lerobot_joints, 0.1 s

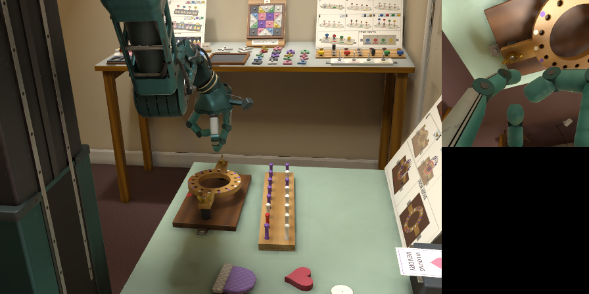R joints -97 23 73 -33 -74 -122, 82 474 102, 0 0 -100, -74 -67 0, 10, tips 0 -1 153, 17 10 113, -17 10 113. Torso joints 805. Base. Camera 336 -643 595, -19 90 -40, 98 19 -5
{"j1.pos": -96.9, "j2.pos": 23.1, "j3.pos": 73.4, "j4.pos": -33.2, "j5.pos": -73.7, "j6.pos": -122.3, "grip.pos": 7, "thumb_x.pos": 0.0, "thumb_y.pos": -0.7, "thumb_z.pos": 152.7, "index_x.pos": 17.3, "index_y.pos": 10.0, "index_z.pos": 112.9, "middle_x.pos": -17.1, "middle_y.pos": 9.9, "middle_z.pos": 112.9, "t1.pos": 804.7, "forward.pos": 0.0, "left.pos": 0.0, "turn_left.pos": 0.0}

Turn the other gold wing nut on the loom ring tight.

{"j1.pos": -96.6, "j2.pos": 21.7, "j3.pos": 76.1, "j4.pos": -30.5, "j5.pos": -71.4, "j6.pos": -128.8, "grip.pos": 7, "thumb_x.pos": 0.0, "thumb_y.pos": -1.0, "thumb_z.pos": 153.2, "index_x.pos": 17.2, "index_y.pos": 10.1, "index_z.pos": 113.0, "middle_x.pos": -17.1, "middle_y.pos": 10.0, "middle_z.pos": 113.0, "t1.pos": 804.7, "forward.pos": 0.1, "left.pos": 0.0, "turn_left.pos": 0.0}
